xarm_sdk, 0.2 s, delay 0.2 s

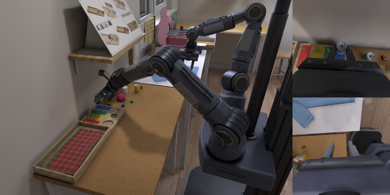R 344 -323 892, 9 0 -100, -99 -9 -9, 46. L 726 81 828, 73 6 -68, 8 -100 1, 27. Base. Camera 104 907 1405, 33 -80 -50, -93 -37 -1
right.set_servo_cartesian([343.6, -323.5, 891.8, -174.8, -0.2, -84.9])
right.set_gripper_position(352)
left.set_servo_cartesian([725.5, 80.9, 828.0, 179.3, -47.1, 5.3])
left.set_gripper_position(212)
base.move(0.0, 0.0, 0.0)

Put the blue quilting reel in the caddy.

left.set_servo_cartesian([725.4, 79.9, 817.3, 179.3, -47.1, 5.2])
left.set_gripper_position(183)
base.move(0.0, -0.1, 0.0)
